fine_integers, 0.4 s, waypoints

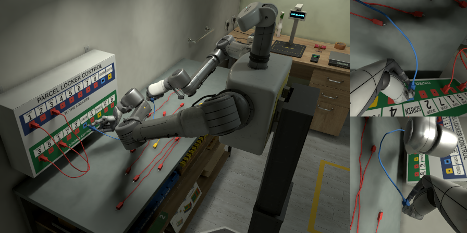R 610 -233 185, 46 -44 -77, 69 73 0, 3, tips 16 38 134, 17 65 135, 7 48 69, -11 46 61. L 728 103 168, 66 75 -4, 2 3 100, 3, tips 16 -37 134, 17 -65 135, 7 -49 68, -11 -46 61. Base. Camera -124 987 1028, 36 -75 -56, -89 -46 3
60965,-23326,18523,9173,23030,-3321,266,1647,3781,13394,1690,6506,13508,728,4827,6854,-1110,4631,6116,72834,10308,16772,6947,18385,17694,307,1639,-3733,13391,1691,-6470,13517,743,-4850,6838,-1064,-4617,6053,0,0,0

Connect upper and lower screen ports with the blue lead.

60970,-23283,18519,9172,23032,-3322,0,1548,4381,13186,1782,5874,13327,717,4791,6828,-1106,4608,6045,73230,10528,16961,6949,18385,17696,0,1642,-4446,13186,1793,-5786,13317,740,-4856,6860,-1060,-4536,6117,4,3,0
